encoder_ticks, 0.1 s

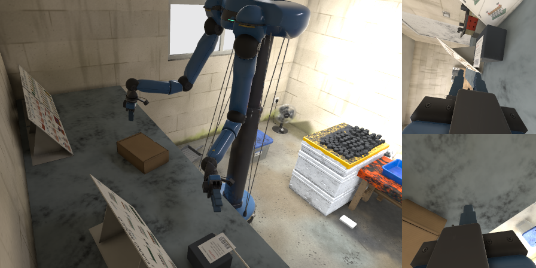R joints -7 20 80 -4 -95 21, 576 -176 946, 9 -6 -99, -26 -96 4, 0. L joints 45 -9 84 -98 -36 17, 311 628 964, 16 98 -13, 1 -14 -99, 26. Torso joints 813. Base. Camera 648 1290 1739, -29 -80 -52, -95 30 8
1974,2279,2955,1999,964,2288,0,2557,1944,3005,939,1637,2239,26,813,0,0,2048

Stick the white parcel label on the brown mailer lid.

1974,2279,2954,1998,964,2289,0,2676,1971,2959,807,1779,2323,26,813,0,0,2048
